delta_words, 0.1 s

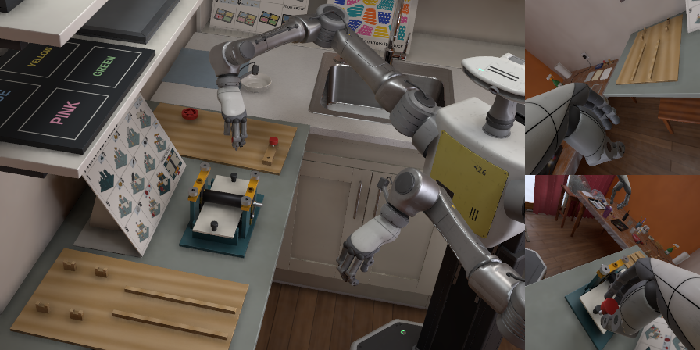R -13 1051 1568, 0 100 0, 21 0 -98, 22, tips 15 31 134, 26 70 135, 7 70 135, -11 46 61. L 273 1052 1062, 0 100 0, 84 0 54, 30, tips 15 -28 134, 25 -74 135, 7 -73 135, -11 -74 131. Base. Camera 1235, 4 60 80, 100 -6 0

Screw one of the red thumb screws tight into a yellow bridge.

R left 36 up 11 near 49 ccw 9 close 15t500510498i499494499m500496499r500500499 L right 0 tipaway 0 close 1t500500500i499499500m500501500r500500500 B500500500
